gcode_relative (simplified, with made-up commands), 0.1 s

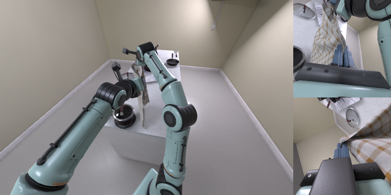R 473 -497 1359, 74 -46 -50, -33 40 -86, 2. L 292 -342 1348, 32 -87 -37, -77 -47 44, 7. Camera 10 -61 1623, 48 -54 -69, -75 -67 0

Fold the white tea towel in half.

T1 G91 G1 X-6.7 Y-5.4 Z-8.0 A-1.7 B2.8 C1.6 S0.0
T2 G91 G1 X-4.6 Y-2.7 Z-7.1 A0.3 B1.2 C-0.9 S5.5
